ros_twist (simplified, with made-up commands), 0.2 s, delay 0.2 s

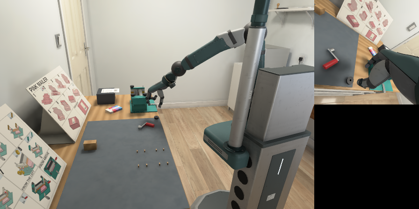R 343 381 93, 3 3 -100, 62 79 4, 27, tips 15 18 124, 15 76 125, 7 44 74. Base. Camera -608 740 527, 86 -34 -39, -36 -93 1

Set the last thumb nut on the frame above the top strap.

twist: {linear: {x: -0.009, y: -0.002, z: -0.008}, angular: {x: 0.00, y: 0.00, z: 0.00}}
gripper: {position: 0.027}
thumb: {thumb_x: 0.000, thumb_y: 0.000, thumb_z: 0.000}
index: {index_x: 0.000, index_y: 0.000, index_z: 0.000}
middle: {middle_x: 0.000, middle_y: 0.000, middle_z: 0.000}
cmd_vel: {linear: {x: 0.000, y: 0.000}, angular: {z: 0.00}}
